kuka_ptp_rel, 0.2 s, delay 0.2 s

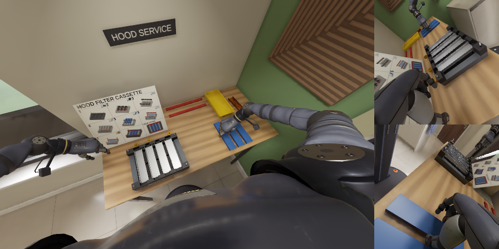R joints 35 62 -72 74 119 -57 -108, 395 -368 29, 0 0 -100, -7 100 0, 32, tips 15 14 124, 15 79 126, 6 44 74, -10 40 66, -22 39 60. L joints 69 69 -102 90 126 -48 -89, 438 329 137, 0 0 -100, -7 100 0, 40, tips 15 -9 124, 15 -84 126, 6 -44 74, -10 -40 66, -21 -39 60. Torso joints 930. Base. Head -18 58. Camera 116 -21 747, 50 -16 -85, -31 -95 0

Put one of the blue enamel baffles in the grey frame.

R: PTP_REL {A1 -0.08, A2 -0.18, A3 0.02, A4 -0.26, A5 0.01, A6 0.02, A7 -0.15}
R: GRIP(28.6)
R: SET_thumb({thumb_x 0.0, thumb_y -1.2, thumb_z 0.0})
R: SET_index({index_x 0.0, index_y -3.5, index_z -0.1})
L: GRIP(39.5)
